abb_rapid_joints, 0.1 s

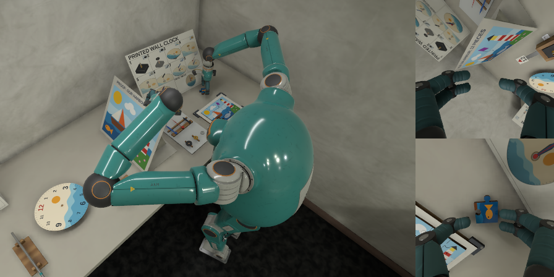R joints 77 86 -92 95 -84 59 -100, 436 -440 27, 2 1 -100, 57 -82 0, 45, tips 0 -31 130, 12 31 131, -12 31 131. L joints 92 64 -41 138 78 -95 28, 404 102 350, 61 -22 -76, -26 85 -46, 45, tips 0 31 130, 12 -31 131, -12 -31 131. Torso joints 475. Base. Camera -60 604 1077, 24 -56 -80, -88 -47 7
T_ROB_R: MoveAbsJ [76.7,85.7,-91.5,95.3,-84.5,58.5,-100.1], vmax, fine, tool0;
T_ROB_R: g_MoveTo 45.2;
T_ROB_R: Set_thumb [0.0,-31.4,129.7];
T_ROB_R: Set_index [11.5,30.8,131.1];
T_ROB_R: Set_middle [-11.5,30.9,130.7];
T_ROB_L: MoveAbsJ [92.1,63.7,-41.1,138.1,78.0,-94.9,27.8], vmax, fine, tool0;
T_ROB_L: g_MoveTo 45.0;
T_ROB_L: Set_thumb [0.0,31.5,129.9];
T_ROB_L: Set_index [11.5,-30.7,131.1];
T_ROB_L: Set_middle [-11.5,-30.6,131.1];
Set_torso [474.6];
Set_base [0.0,0.0,0.0];

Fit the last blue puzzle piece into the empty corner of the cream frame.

T_ROB_R: MoveAbsJ [76.2,85.2,-92.0,95.6,-86.8,57.4,-99.0], vmax, fine, tool0;
T_ROB_R: Set_thumb [0.0,-31.6,129.7];
T_ROB_R: Set_index [11.5,30.4,131.0];
T_ROB_R: Set_middle [-11.5,30.5,130.6];
T_ROB_L: g_MoveTo 45.3;
T_ROB_L: Set_thumb [0.0,31.6,129.9];
T_ROB_L: Set_index [11.5,-30.9,131.0];
T_ROB_L: Set_middle [-11.5,-30.8,131.0];
